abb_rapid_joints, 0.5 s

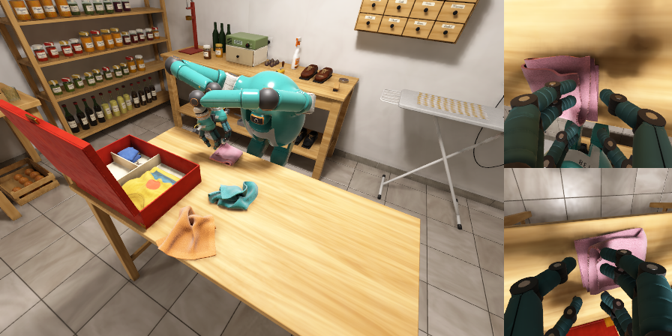R joints 138 69 -89 127 105 -68 -4, 416 -65 66, 8 21 -97, -1 98 21, 30, tips 0 -24 145, 12 23 146, -12 23 147. L joints 142 23 -94 68 -64 95 -19, 496 -63 66, -8 21 -97, -2 -98 -21, 29, tips 0 24 146, 12 -23 146, -12 -23 147. Torso joints 330. Base. Camera 1244 566 714, -68 -37 -63, -51 86 5
T_ROB_R: MoveAbsJ [137.9,68.6,-89.3,127.0,105.2,-67.5,-3.7], vmax, fine, tool0;
T_ROB_R: g_MoveTo 29.9;
T_ROB_R: Set_thumb [0.0,-23.9,145.5];
T_ROB_R: Set_index [11.5,23.4,146.4];
T_ROB_R: Set_middle [-11.5,22.9,146.7];
T_ROB_L: MoveAbsJ [141.6,23.2,-94.0,68.1,-63.7,95.3,-19.3], vmax, fine, tool0;
T_ROB_L: g_MoveTo 29.4;
T_ROB_L: Set_thumb [0.0,23.8,145.6];
T_ROB_L: Set_index [11.5,-22.9,146.4];
T_ROB_L: Set_middle [-11.5,-22.6,146.6];
Set_torso [329.6];
Set_base [0.0,0.0,0.0];

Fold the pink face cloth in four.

T_ROB_R: MoveAbsJ [137.3,66.2,-89.4,124.9,105.1,-67.8,-4.9], vmax, fine, tool0;
T_ROB_R: g_MoveTo 35.8;
T_ROB_R: Set_thumb [0.0,-26.9,145.5];
T_ROB_R: Set_index [11.5,26.4,146.4];
T_ROB_R: Set_middle [-11.5,25.9,146.7];
T_ROB_L: MoveAbsJ [141.1,24.0,-94.7,69.8,-64.1,94.8,-17.6], vmax, fine, tool0;
T_ROB_L: g_MoveTo 35.3;
T_ROB_L: Set_thumb [0.0,26.8,145.6];
T_ROB_L: Set_index [11.5,-25.9,146.4];
T_ROB_L: Set_middle [-11.5,-25.7,146.6];
Set_base [-0.1,0.2,0.0];
